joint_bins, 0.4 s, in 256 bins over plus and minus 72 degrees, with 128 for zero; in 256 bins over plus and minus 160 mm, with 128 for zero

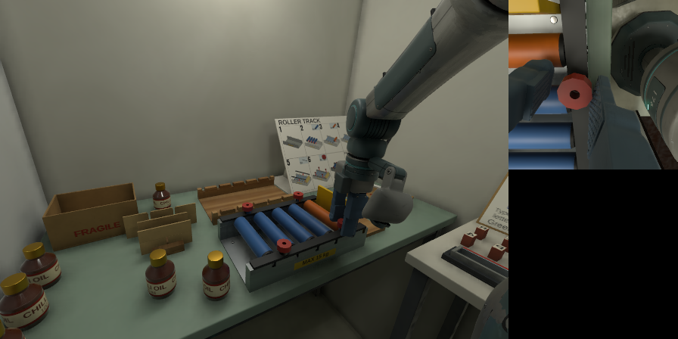R joints 33 -1 126 1 55 -104, 340 -192 76, 1 1 -100, -94 34 -1, 38. Torso joints 22. Base. Camera 60 212 377, 82 -46 -34, -48 -88 3

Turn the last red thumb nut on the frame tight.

130 130 125 127 128 44 107 128 128 128 128
